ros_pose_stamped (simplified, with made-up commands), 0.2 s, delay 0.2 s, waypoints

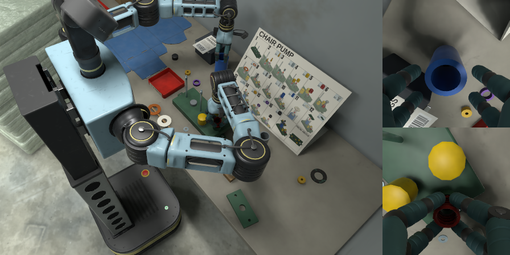R 402 -144 76, 0 -1 -100, 87 -50 0, 4, tips 19 -9 130, 19 11 130, -19 13 130, -19 -11 130. L 614 113 113, 0 0 -100, -74 -68 0, 57, tips 18 37 131, 19 -37 131, -19 -37 131, -19 36 131. Base. Camera -36 -631 999, 30 46 -83, 84 -54 0
right_pose: {position: {x: 0.4024, y: -0.1445, z: 0.0757}, orientation: {x: 0.865, y: 0.502, z: -0.002, w: 0.003}}
right_gripper: {position: 0.0036}
right_thumb: {thumb_x: 0.0193, thumb_y: -0.0085, thumb_z: 0.1297}
right_index: {index_x: 0.0186, index_y: 0.0112, index_z: 0.1301}
right_middle: {middle_x: -0.0186, middle_y: 0.0131, middle_z: 0.1302}
right_ring: {ring_x: -0.0186, ring_y: -0.0112, ring_z: 0.1305}
left_pose: {position: {x: 0.6142, y: 0.1132, z: 0.1127}, orientation: {x: -0.916, y: 0.401, z: 0.001, w: 0.002}}
left_gripper: {position: 0.0573}
left_thumb: {thumb_x: 0.0184, thumb_y: 0.0368, thumb_z: 0.1309}
left_index: {index_x: 0.0186, index_y: -0.0366, index_z: 0.1311}
left_middle: {middle_x: -0.0186, middle_y: -0.0374, middle_z: 0.1309}
left_ring: {ring_x: -0.0186, ring_y: 0.0364, ring_z: 0.1307}
base: {forward: 0.0000, left: 0.0000, turn_left: 0.000}

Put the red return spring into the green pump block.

right_pose: {position: {x: 0.4024, y: -0.1444, z: 0.0763}, orientation: {x: 0.865, y: 0.502, z: -0.002, w: 0.003}}
right_gripper: {position: 0.0260}
right_thumb: {thumb_x: 0.0190, thumb_y: -0.0211, thumb_z: 0.1310}
right_index: {index_x: 0.0186, index_y: 0.0207, index_z: 0.1311}
right_middle: {middle_x: -0.0186, middle_y: 0.0219, middle_z: 0.1315}
right_ring: {ring_x: -0.0186, ring_y: -0.0211, ring_z: 0.1315}
left_pose: {position: {x: 0.6142, y: 0.1133, z: 0.1127}, orientation: {x: -0.917, y: 0.400, z: 0.001, w: 0.003}}
left_gripper: {position: 0.0574}
left_thumb: {thumb_x: 0.0184, thumb_y: 0.0370, thumb_z: 0.1309}
left_index: {index_x: 0.0186, index_y: -0.0370, index_z: 0.1311}
left_middle: {middle_x: -0.0186, middle_y: -0.0370, middle_z: 0.1309}
left_ring: {ring_x: -0.0186, ring_y: 0.0368, ring_z: 0.1308}
base: {forward: -0.0001, left: 0.0000, turn_left: 0.000}
